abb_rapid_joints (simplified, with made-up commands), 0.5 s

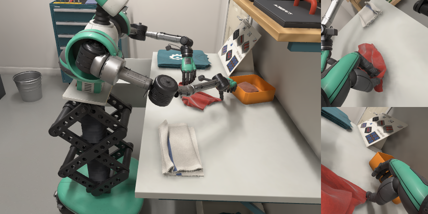R joints 75 12 -77 55 102 -30 -40, 646 105 832, 16 34 -93, 45 81 37, 43, tips 14 17 124, 21 75 126, 4 75 125, -13 76 121, -28 78 109. L joints 51 64 -50 109 99 -68 -52, 440 191 849, 0 1 -100, -9 100 1, 0, tips 14 -35 124, 22 -51 126, 5 -51 127, -13 -47 122, -28 -49 109. Torso joints 220. Base. Camera 325 -1205 1520, -1 86 -51, 100 2 2
T_ROB_R: MoveAbsJ [75.2,11.7,-77.4,55.4,101.8,-30.4,-40.3], v10, fine, tool0;
T_ROB_R: g_MoveTo 43.1;
T_ROB_R: Set_thumb [14.5,17.2,124.4];
T_ROB_R: Set_index [20.7,75.1,125.6];
T_ROB_R: Set_middle [4.1,75.5,125.3];
T_ROB_R: Set_ring [-12.6,75.9,121.4];
T_ROB_R: Set_little [-27.7,77.6,109.4];
T_ROB_L: MoveAbsJ [51.2,64.0,-49.5,109.3,98.8,-68.0,-52.2], v10, fine, tool0;
T_ROB_L: g_MoveTo 0.5;
T_ROB_L: Set_thumb [14.1,-35.5,124.3];
T_ROB_L: Set_index [21.8,-50.8,125.8];
T_ROB_L: Set_middle [4.8,-51.2,127.1];
T_ROB_L: Set_ring [-12.8,-47.3,121.8];
T_ROB_L: Set_little [-27.6,-48.9,108.8];
Set_torso [220.3];
Set_base [0.0,0.0,0.0];

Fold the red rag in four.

T_ROB_R: MoveAbsJ [86.1,17.6,-91.4,73.4,64.3,-28.5,21.5], v150, fine, tool0;
T_ROB_R: g_MoveTo 42.0;
T_ROB_R: Set_thumb [14.6,18.3,124.4];
T_ROB_R: Set_little [-27.7,77.7,109.3];
T_ROB_L: MoveAbsJ [51.3,63.5,-49.8,108.8,98.4,-68.0,-52.2], v10, fine, tool0;
T_ROB_L: g_MoveTo 0.0;
T_ROB_L: Set_thumb [21.4,-79.1,100.0];
T_ROB_L: Set_index [17.6,-24.0,111.8];
T_ROB_L: Set_middle [5.0,-34.5,117.8];
T_ROB_L: Set_little [-27.5,-48.7,108.7];
